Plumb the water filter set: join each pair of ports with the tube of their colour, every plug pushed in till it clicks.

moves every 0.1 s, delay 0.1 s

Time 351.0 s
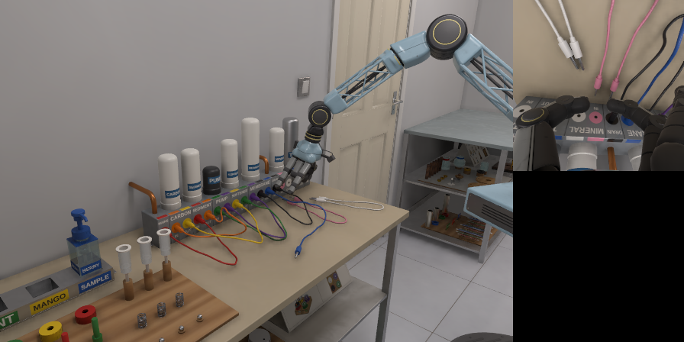C519 R541631607480598508442495419026t500474658i530625657m500523660r470617663e649499582

R500533500
R500530500
R500522500r500506495
R501514500r500507494
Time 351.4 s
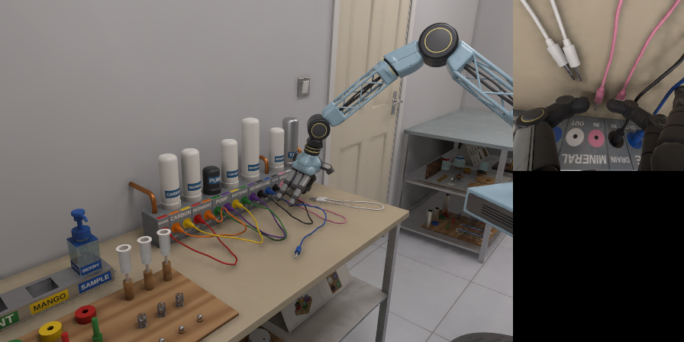C519 R541644607480598508442495419026t500474658i530625657m500523660r470616665e644505584

R500507500r500507494
Rr500508492
R501501500r500509491
R501502501r500510490
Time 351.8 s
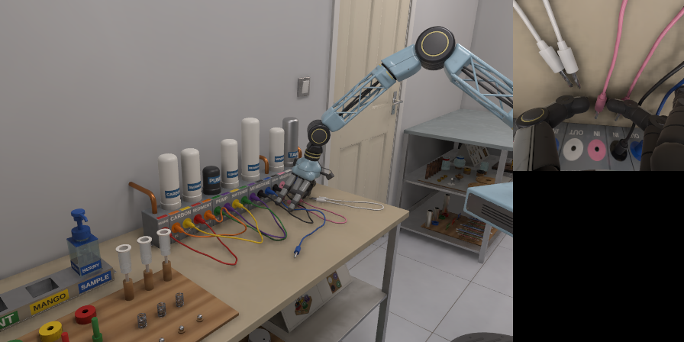C519 R542648607480598508442494419026t500474658i530625657m500523660r470621661e643507585

R502504502t500503500m500496500r500504496
R502505502t500505500m500495500r500502498
R502506501m500495500
Rt500504500m500501500r500501499
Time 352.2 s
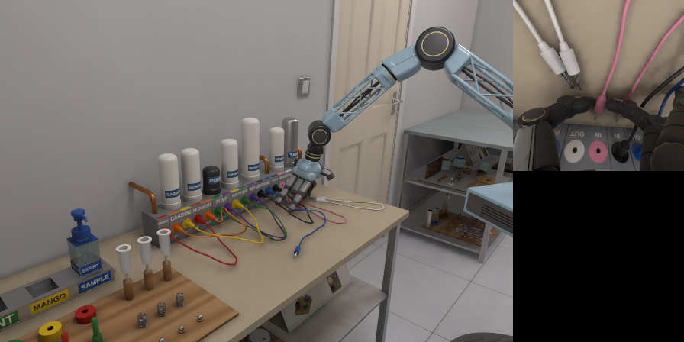C519 R542648607480598507442494418021t500476658i530625657m500521660r470623658e643507586

Rt500503500
R500504501t500503500r500502498
Rt500503500
Rt500503500
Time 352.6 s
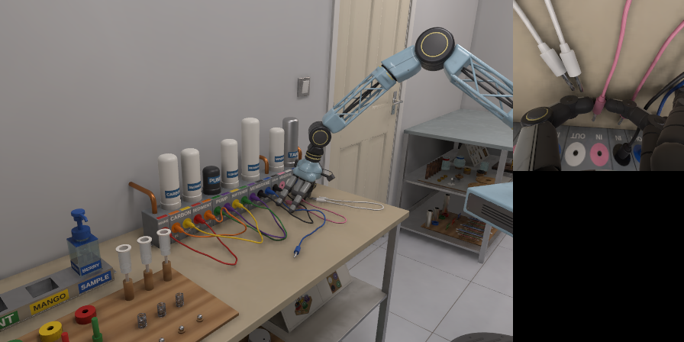C519 R542649608480598507442494419018t500480658i530625657m500521660r470623659e643507586

Rt500503500
Rt500503500
Rt500503500
hold
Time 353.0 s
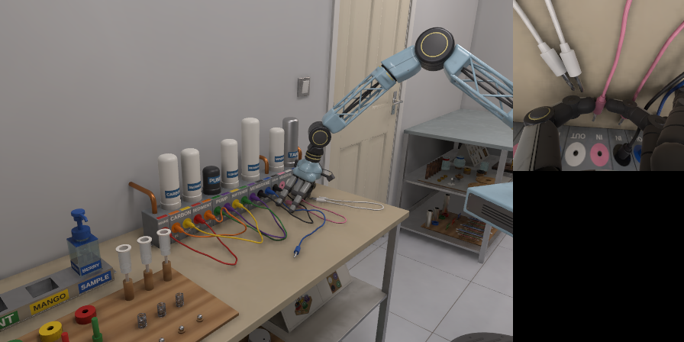C519 R542649608480598507442494419015t500483657i530625657m500522660r470623659e643507586

Rt500498500
Rt500506496i500496503m500485493r500500499
Rt500514490i500493506m500472483r500497503
Rt500521485i500492506m500466475r500493506
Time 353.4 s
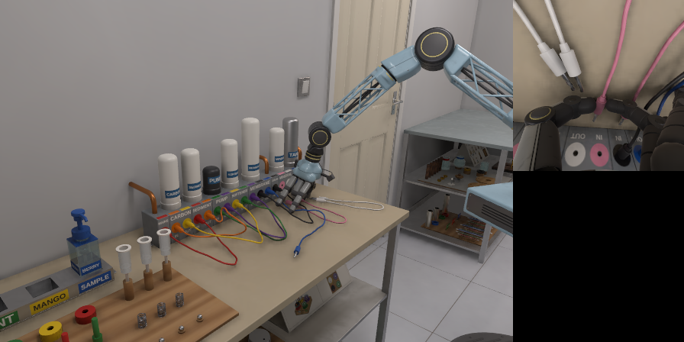C519 R542649608480598507442494419011t500485657i530624657m500519659r470622659e643507586

Rt500522486i500492506m500468478r500492506
Ri500492506r500491507
Ri500492506m500467478r500492506
Rt500522485i500492505m500466477r500492506
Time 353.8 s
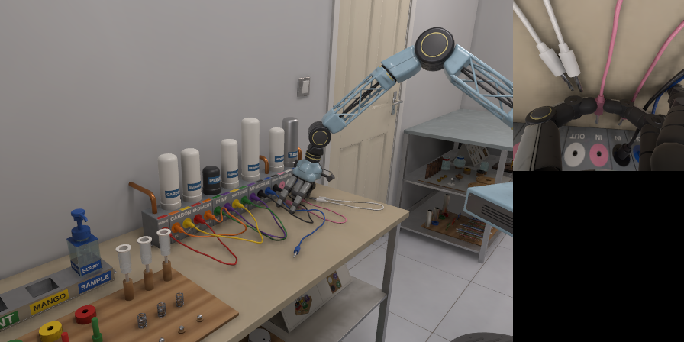C519 R542649608480598507442494419007t500486657i530617663m500517658r470615665e643507586

Ri500492505r500494504
Ri500492505m500466476
hold
Rt500522484i500492505
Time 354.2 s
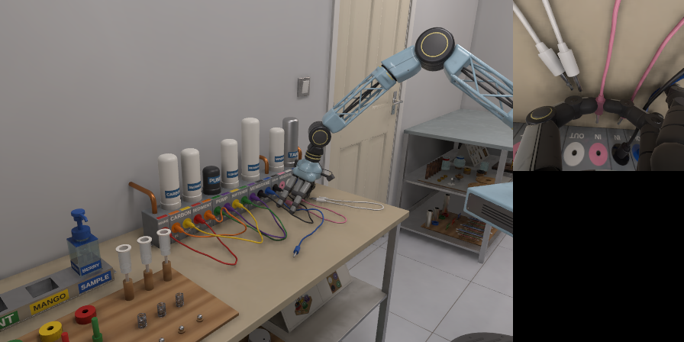C519 R542649607479598507442493419007t500486657i530614665m500517659r470609670e644507586

hold
R502498501
R503481501
R504460500i500492505r500501499
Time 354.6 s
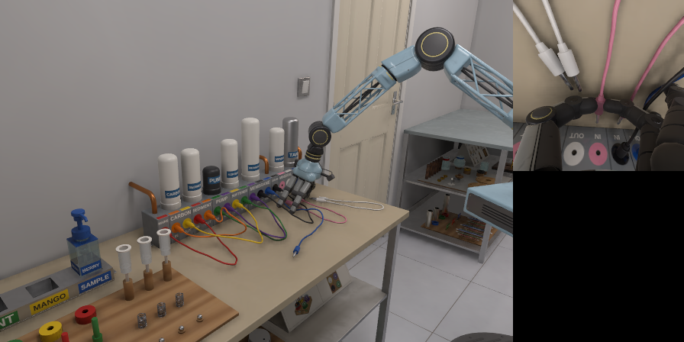C519 R542649607479598506442493418007t500486657i530612666m500517659r470607671e644507586

R507439497i500493504
R515432492501502500500i500493504
R529441483i500494503
R540453474500503499500i500495503
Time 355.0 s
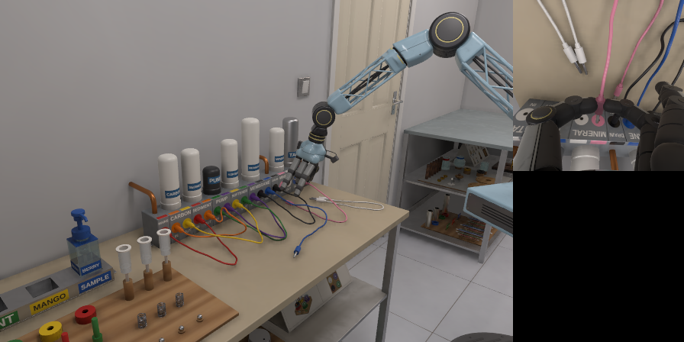C519 R546627606479598508442495419007t500486657i530602672m500517659r470603674e653494581

R543455473499503499500i500495503
R541450475499503499500
R540445479500503499500
R537443479500503499500
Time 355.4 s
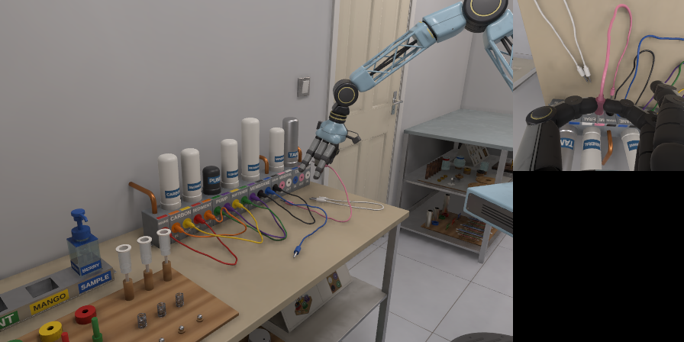C519 R563607595480597509439495421007t500486657i530596675m500517659r470602674e671475569

R535441479499503499500
R534440480499503499500
R532439481500503500500
R528437482501502501500
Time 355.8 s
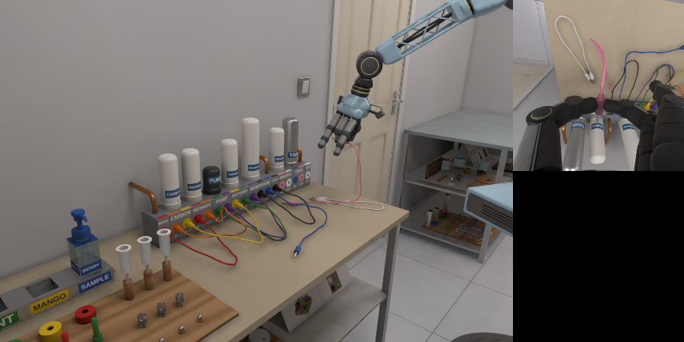C519 R578583587480597510435495424007t500486657i530595676m500517659r470602674e690462552

R525434485501502501500
R524431486502503501500
R522428487502504502500
R518427487503503503500
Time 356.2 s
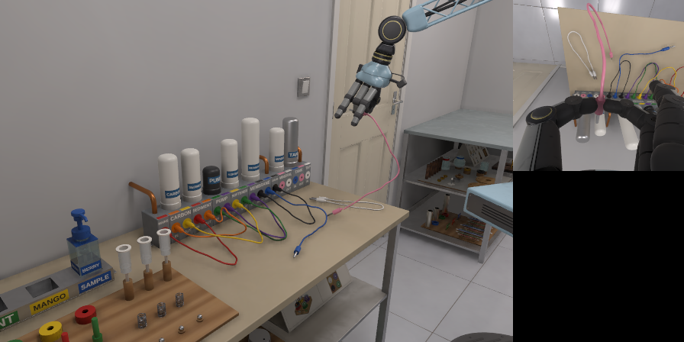C519 R589556580478596514433495426007t500486657i530595676m500517659r470602674e707454531

R512430488502502502500
R499440488501502501500
R487454488
R477477489
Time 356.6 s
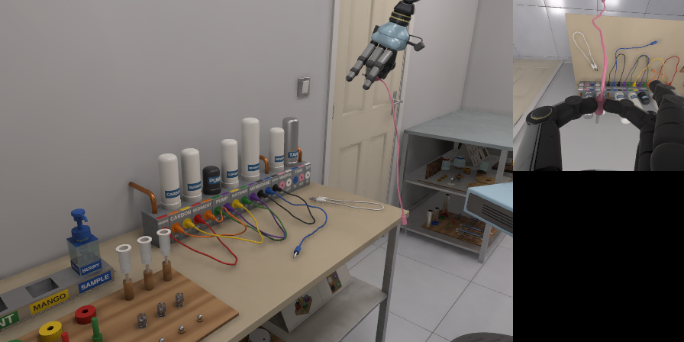C519 R593527575474595518430495428007t500486657i530595676m500517659r470602674e716453515

R472499490500500500500
R469521495
R468536500499500501500
R464542513497500502500
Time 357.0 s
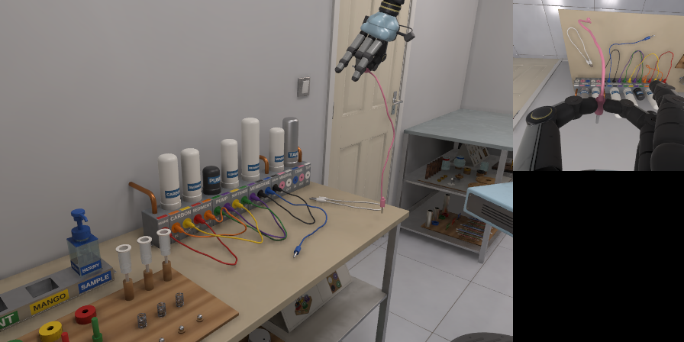C519 R583525571475595518430495429007t500486657i530595676m500517659r470602674e710453524

R460542525496499504500
R458542535494499505500
R459543537493498506500
R464551534491498508500
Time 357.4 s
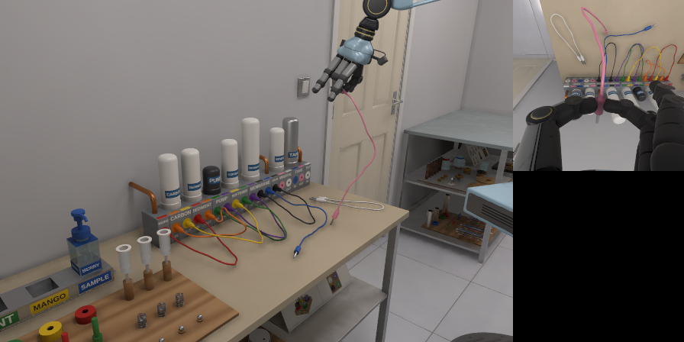C519 R566542579471595513431489429007t500486657i530595676m500517659r470602674e697458543

R470559529490498509500
R478565524489498510500
R482567519488498510500
R488569515487497511500e491530555
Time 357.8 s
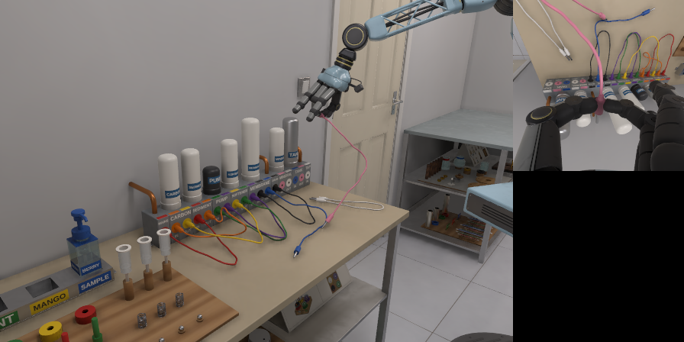C519 R553566591462592498435471430007t500486657i530595676m500517659r470602674e686467564

R492571511486497511500e490532551
R494569510487498510500e488534547
R494566509488498510500e487538546
R492566511489498509500e484543546
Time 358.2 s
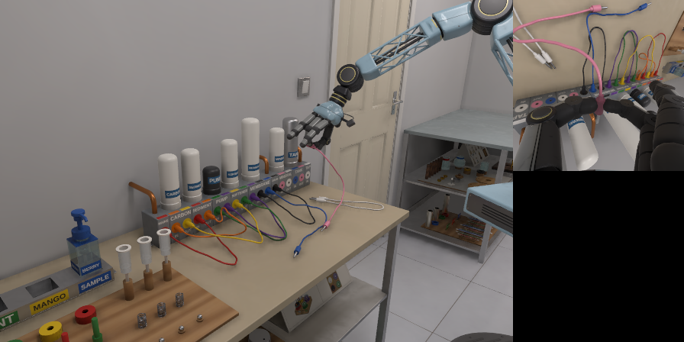C519 R548595595450584479443450435007t500486657i530595676m500517659r470602674e680480585

R490566515489498508500e479548543
R486565518491498507500e474551537
R482561520492498506500e469551528
R480553521494499505500e468548520
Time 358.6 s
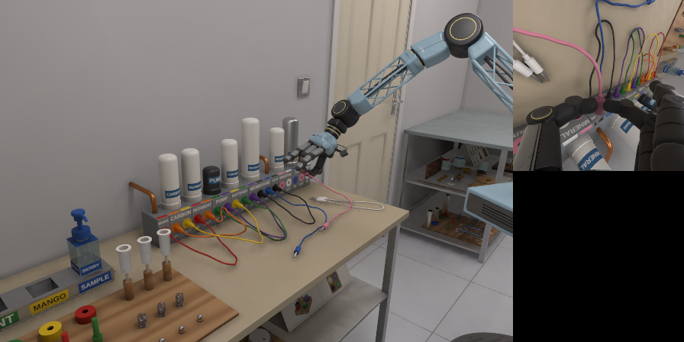C519 R543622601443574465451435442007t500486657i530595676m500517659r470602674e671500602

R482540520496500504500e477540516
R488525515
R494511508500500501500
hold
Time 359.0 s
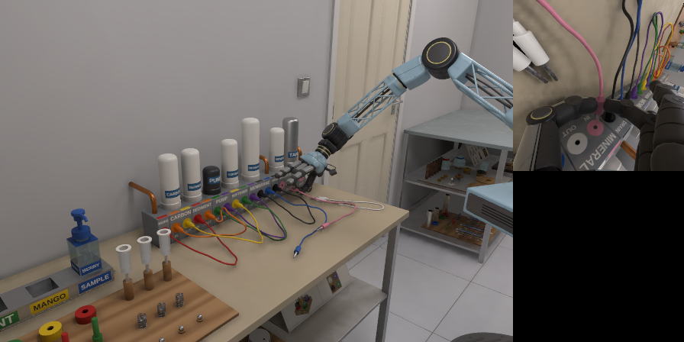C519 R536640608440568459455429446007t500486657i530595676m500517659r470602674e661517609

hold
hold
hold
hold
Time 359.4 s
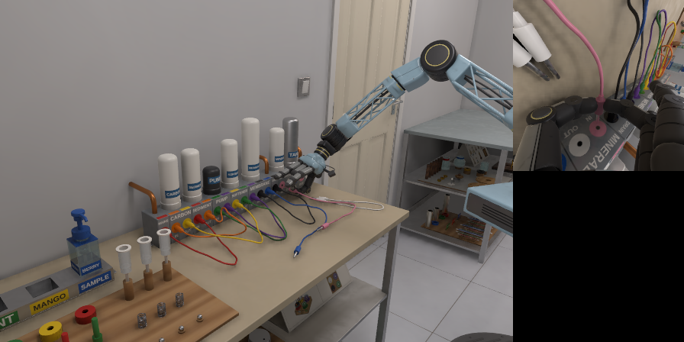C519 R535640608439569460456429446007t500486657i530595676m500517659r470602674e660518609

R500499499
R500498499
hold
hold
hold
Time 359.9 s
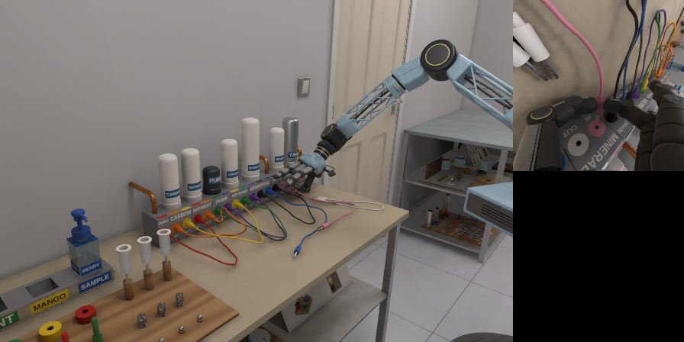C519 R535640608439569460455429446007t500486657i530595676m500517659r470602674e660517609

R499498503499501500500
R498496506
R497497507
R496499504
R495501502
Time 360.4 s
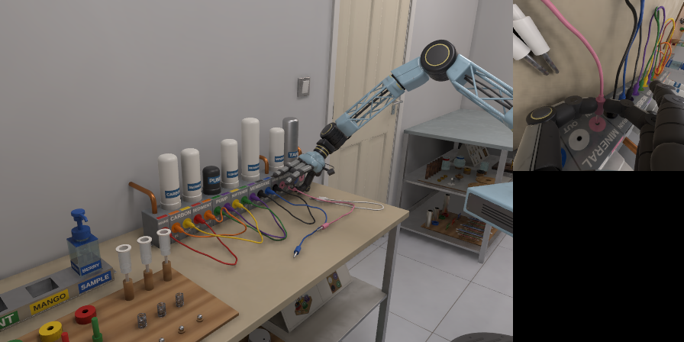C519 R534639610439568459455428447007t500486657i530595676m500517659r470602674e660518609

R495501502
R495500505
R495499507
R495499507
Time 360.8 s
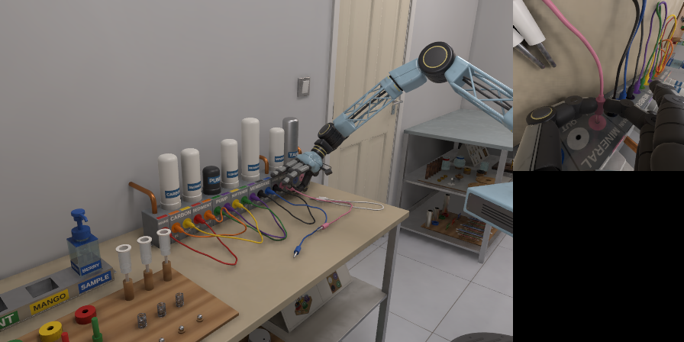C519 R532639611439568459455428447007t500487657i530595676m500517659r470602674e658519609

R494500506
R495499506
R496499506
R497500504
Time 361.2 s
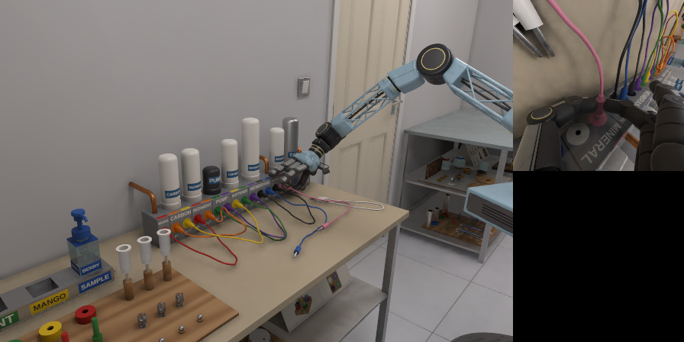C519 R530639613439568459455428447007t500487657i530595676m500517659r470602674e657521609

R497500504
R497499505
R496499505
R494499507
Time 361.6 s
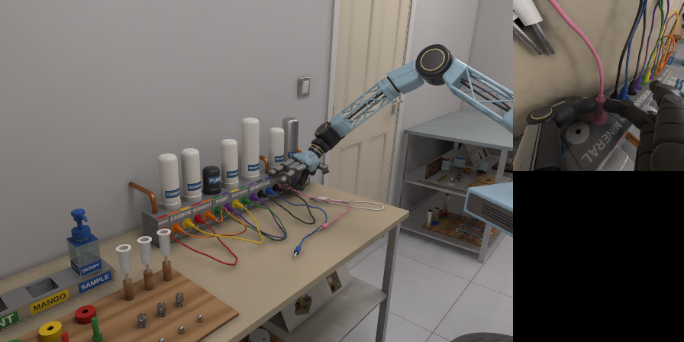C519 R530639614439568459455428447007t500487657i530595676m500517659r470602674e657521609

R492499509
R491499510
R490499511
R490500510
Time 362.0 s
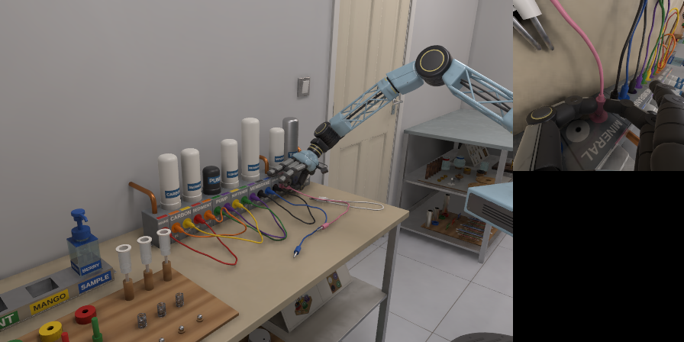C519 R528639615439568459455428447007t500487657i530595676m500517659r470602674e656522609

R494499507
R497500504
R498500503
hold
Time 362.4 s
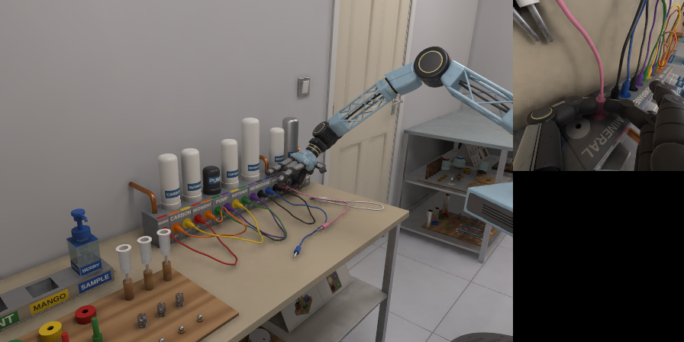C519 R527639616439568459455428447007t500487657i530595676m500517659r470602674e655523609

hold
R500500501
R501500500t500517489i500499500m500472483r500505497
Rt500506497i500499500m500489496r500502499
Rt500499500i500501500m500499500r500499500
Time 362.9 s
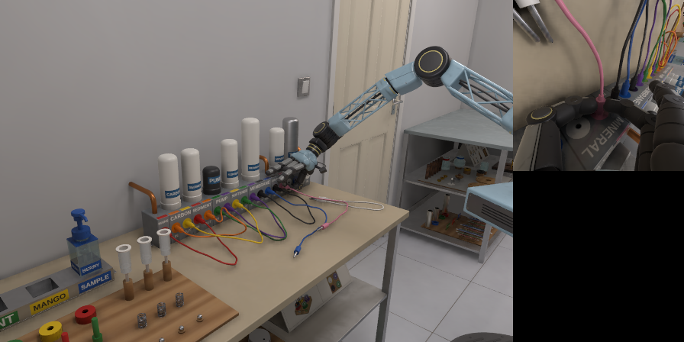C519 R528639616439568459455428447007t500486657i530595676m500517659r470603673e656523609

Ri500501500m500500499r500498501
Rt500499499m500500499
R499500499r500497502
R500498499t500495500i500505497m500502500r500503499
R503488499t500489501i500513493m500506501r500511493
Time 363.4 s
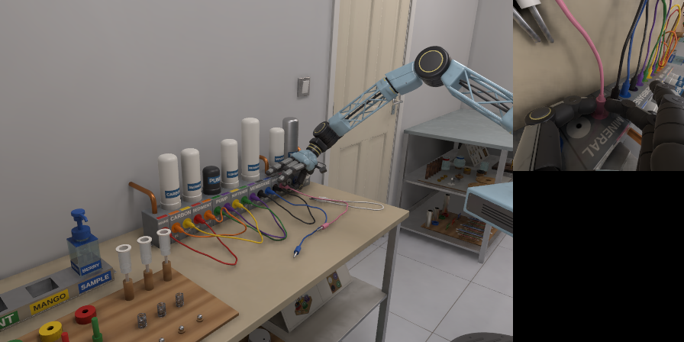C519 R528639616439568460455428447011t500485657i530596676m500519659r470602674e656522609

R507475498501500499500t500484501i500517490m500511501r500514490
R515459497503500497500t500486500i500516490m500512501r500516488e518466489
R522453494507499494500t500492501i500514490m500507501e525458486
R526470491513494489500t500497500i500511492m500502500e509459473
